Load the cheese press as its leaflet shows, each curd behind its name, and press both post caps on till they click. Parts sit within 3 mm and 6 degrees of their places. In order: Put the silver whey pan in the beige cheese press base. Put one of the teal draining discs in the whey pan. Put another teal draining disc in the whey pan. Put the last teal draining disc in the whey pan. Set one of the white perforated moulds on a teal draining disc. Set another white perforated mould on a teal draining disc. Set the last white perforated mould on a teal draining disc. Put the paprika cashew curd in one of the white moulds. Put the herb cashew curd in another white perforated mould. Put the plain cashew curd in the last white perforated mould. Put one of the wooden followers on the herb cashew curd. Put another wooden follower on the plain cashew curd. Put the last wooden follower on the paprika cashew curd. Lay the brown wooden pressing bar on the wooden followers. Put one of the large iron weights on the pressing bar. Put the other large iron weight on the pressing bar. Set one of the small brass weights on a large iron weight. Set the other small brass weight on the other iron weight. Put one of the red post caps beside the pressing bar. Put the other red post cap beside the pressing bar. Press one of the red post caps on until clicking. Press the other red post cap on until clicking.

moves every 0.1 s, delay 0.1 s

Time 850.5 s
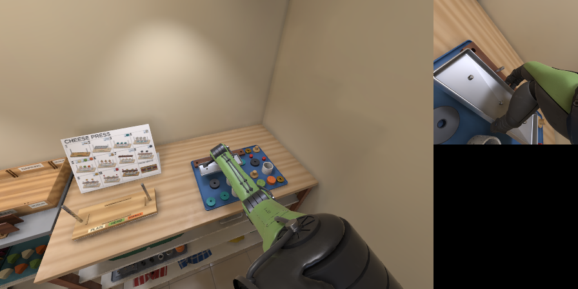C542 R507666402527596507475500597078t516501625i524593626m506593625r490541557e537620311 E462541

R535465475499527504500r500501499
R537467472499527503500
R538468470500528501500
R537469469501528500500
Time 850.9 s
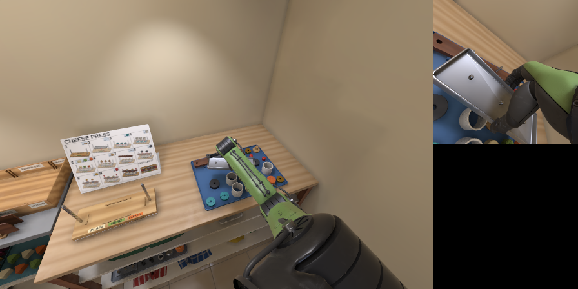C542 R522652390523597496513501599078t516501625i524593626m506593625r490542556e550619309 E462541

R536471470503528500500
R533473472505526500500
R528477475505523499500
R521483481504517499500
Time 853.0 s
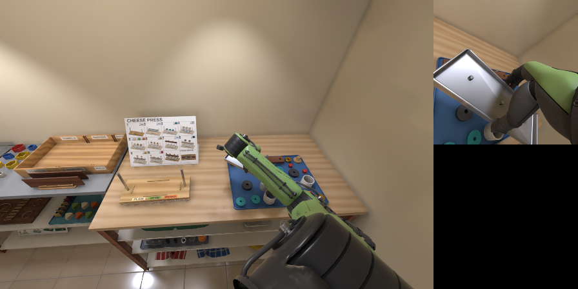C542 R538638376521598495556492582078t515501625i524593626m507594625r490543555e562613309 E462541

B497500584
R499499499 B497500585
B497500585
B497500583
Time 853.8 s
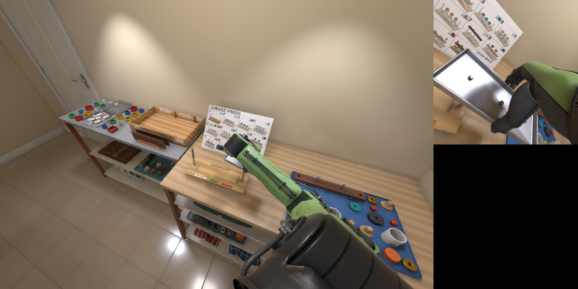C542 R538638376521598495556492582078t515501625i524593626m507593625r490543555e563613308 E462541

R500499499 B498500558
B498500550
B498500542
B499500533
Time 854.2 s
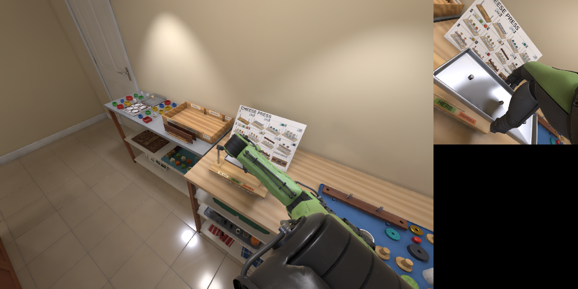C542 R538638376522598495556491582078t516501625i523593626m506593625r490543555e564613308 E462541

B499500523
R500499500 B499500513
R501499500 B503500505
B514500501
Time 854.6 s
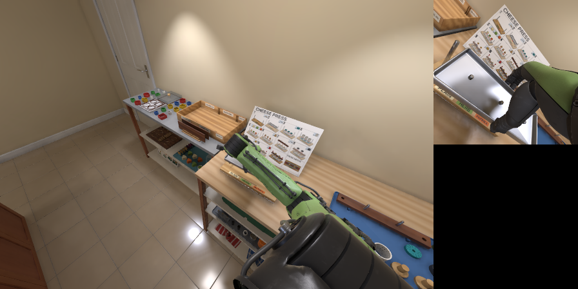C542 R539638376522598495556491582078t516501625i523593626m506593625r490543555e565613307 E462541

B529500499
B539500498
B538500498
Rt500536497i499481500 B527500499
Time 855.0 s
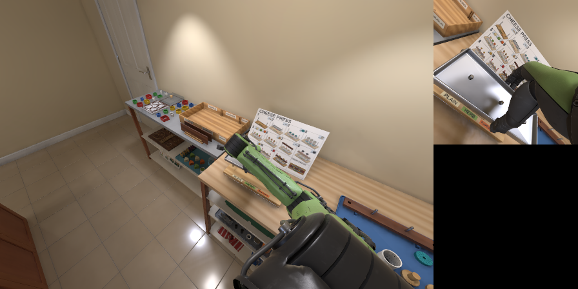C542 R539638376522598496556491582078t516501625i523593626m506593625r490543555e564613309 E462541

hold
hold
hold
hold
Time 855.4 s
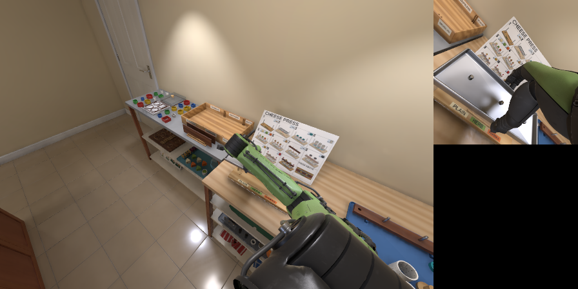C542 R538638376522598495556491582078t515501625i524593626m506593625r490543555e565613307 E462541

hold
hold
hold
hold
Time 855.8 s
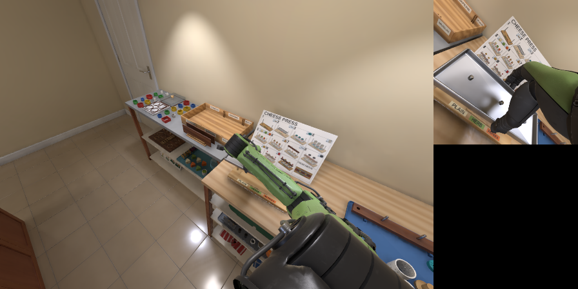C542 R539639375522597495556491582078t515501625i524593626m506593625r490543555e566613306 E462541

hold
hold
R504507498500503500500
R510515495499507500500
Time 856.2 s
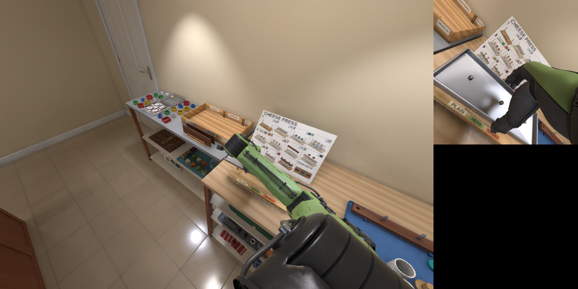C542 R539638376522598496557491582078t515501625i524593626m506593625r490543555e566613307 E462541

R518524492498513500500
R523530491497517500500
R523532496497521500500
R521530505498523501500
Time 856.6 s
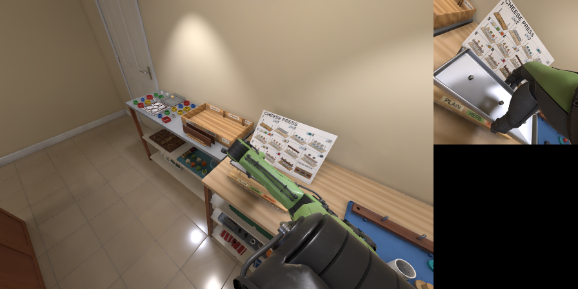C542 R546650373520597488572494569078t515501625i524593626m507593625r490543555e566615305 E462541

R521533514498520502500
R522538519498513502500
R521537521499500502500
R518531521500488502500
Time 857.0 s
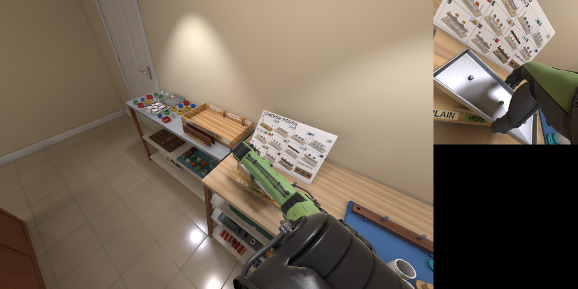C542 R555665378513597480587498550078t515501625i524593626m507593625r490543555e560615308 E462541

R511524515500481501500
R505517508500480500500
R500512503500484499500
R499509500500489500500
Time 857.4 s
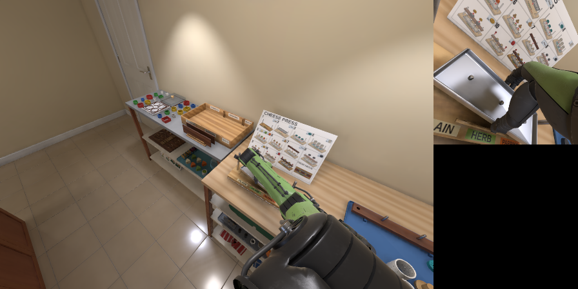C542 R559675384517597483572499569078t515501625i524593626m507593625r490543555e562616306 E462541

R499505499500494500500
hold
R499499501
hold
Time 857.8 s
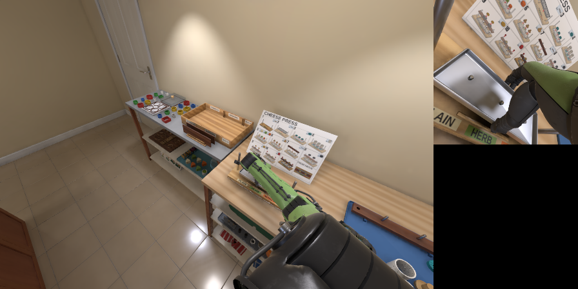C542 R559677384519597484567499575078t515501625i524593626m507593625r490543555e562617305 E462541

hold
hold
hold
R499501499500498500500
R499503498500497500500
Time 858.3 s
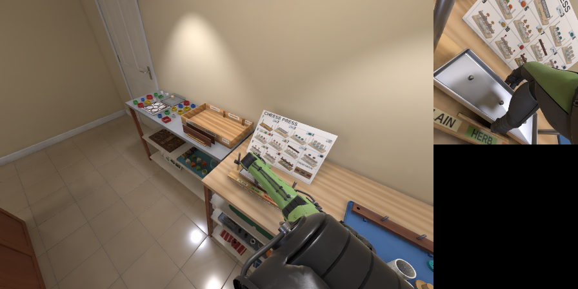C542 R559678384518597484567500575078t515501625i524593626m507593625r490543555e562617305 E462541

R499504498500496500500
R499504499500497500500
R500505499500498501500
R500507499
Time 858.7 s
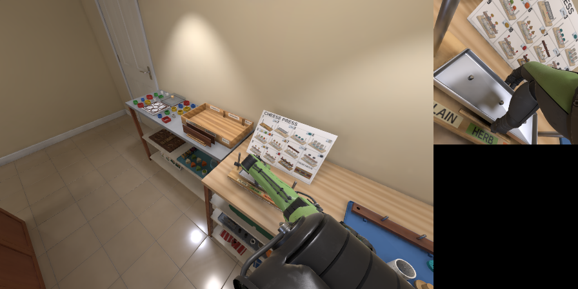C542 R559680384519597485563500578078t515501625i524593626m507593625r490543555e563617303 E462541

hold
hold
hold
hold
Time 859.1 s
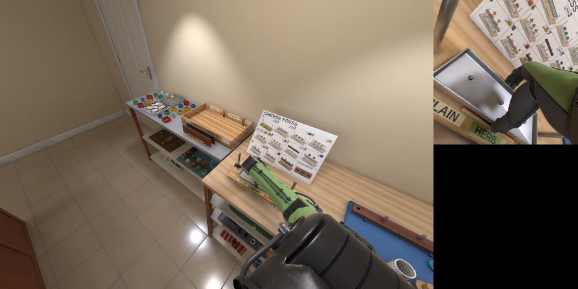C542 R559681383518597485563500578078t515501625i524593626m507593625r490543555e563618303 E462541

hold
R499500500t501527499i499486500m499487499
Rt500509500i500495500m500496500
Rt500499500i500501500m500501500
Rt500498500i500502500m500502500
Rt500498500i500503500m500503500
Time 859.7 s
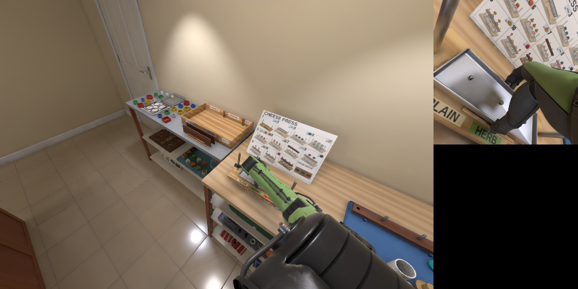C542 R559682383518597485563500578082t515498624i524595625m506595625r490543555e562618303 E462541

Rt500498500i500503500m500503500
hold
Rt500498500m500502500r500498504
Ri500501500m500502500r500497506
